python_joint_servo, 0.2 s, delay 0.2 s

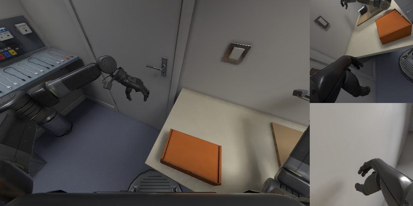R joints 6 32 44 107 -17 -44 32, 374 -727 1149, 45 -72 -52, 23 -47 85, 28, tips 15 26 125, 23 69 125, 6 68 125, -10 40 66, -21 39 59. L joints 74 39 -73 92 101 -68 -40, 468 92 1011, 0 0 -100, -5 100 0, 64, tips 15 -7 124, 24 -86 126, 7 -87 125, -10 -40 66, -21 -39 60. Torso joints 359. Base. Camera 71 -1 1447, 64 0 -77, 0 -100 0
right.servo_j([0.113, 0.557, 0.763, 1.872, -0.288, -0.762, 0.558])
right.gripper.move(0.028)
right.move_thumb(0.015, 0.026, 0.125)
right.move_index(0.023, 0.069, 0.125)
right.move_middle(0.006, 0.068, 0.125)
right.move_ring(-0.010, 0.040, 0.066)
right.move_little(-0.021, 0.039, 0.059)
left.servo_j([1.298, 0.686, -1.270, 1.604, 1.759, -1.185, -0.705])
left.gripper.move(0.064)
left.move_thumb(0.015, -0.007, 0.124)
left.move_index(0.024, -0.086, 0.126)
left.move_middle(0.007, -0.087, 0.125)
left.move_ring(-0.010, -0.040, 0.066)
left.move_little(-0.021, -0.039, 0.060)
torso.move(0.359)
base.move(0.000, 0.000, 0.000)

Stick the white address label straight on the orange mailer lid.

right.servo_j([0.303, 0.458, 0.826, 1.649, -0.775, -0.661, 0.706])
right.move_middle(0.006, 0.067, 0.125)
left.servo_j([1.298, 0.686, -1.269, 1.604, 1.760, -1.187, -0.705])
left.move_thumb(0.015, -0.006, 0.125)
left.move_index(0.024, -0.085, 0.125)
left.move_middle(0.006, -0.087, 0.126)
